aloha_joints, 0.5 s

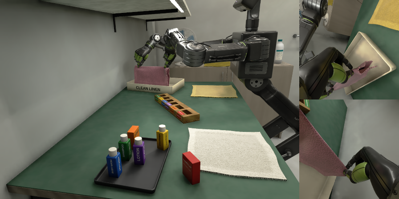R joints 83 18 -60 56 81 -59 -51, 698 -60 166, 45 0 -89, 26 96 14, 0, tips 17 36 123, 17 51 124, 7 45 63, -10 43 56, -22 42 51. L joints 89 28 -72 97 91 -69 -46, 502 1 167, 46 -1 -89, 25 96 12, 0, tips 13 -38 123, 17 -53 123, 6 -45 63, -10 -43 56, -22 -42 51. Torso joints 319. Base. Camera 332 1282 382, 21 -93 -32, -98 -20 -5
[1.547, 0.492, -1.264, 1.696, 1.596, -1.196, -0.810, 0.00, 0.013, -0.038, 0.123, 0.017, -0.053, 0.123, 0.006, -0.045, 0.063, -0.010, -0.043, 0.056, -0.022, -0.042, 0.051, 1.442, 0.311, -1.039, 0.977, 1.421, -1.037, -0.893, 0.00, 0.017, 0.036, 0.123, 0.017, 0.051, 0.124, 0.007, 0.045, 0.063, -0.010, 0.043, 0.056, -0.022, 0.042, 0.051, 0.319, 0.000, 0.000, 0.000]

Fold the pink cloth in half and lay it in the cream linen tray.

[1.465, 0.499, -1.342, 1.729, 1.503, -1.098, -0.801, 0.00, 0.021, -0.078, 0.099, 0.025, -0.016, 0.098, 0.006, -0.045, 0.063, -0.010, -0.043, 0.056, -0.021, -0.041, 0.051, 1.336, 0.340, -1.050, 1.016, 1.397, -0.952, -0.923, 0.00, 0.022, 0.078, 0.098, 0.026, 0.014, 0.097, 0.007, 0.045, 0.063, -0.010, 0.043, 0.056, -0.021, 0.041, 0.052, 0.319, 0.000, 0.000, 0.000]
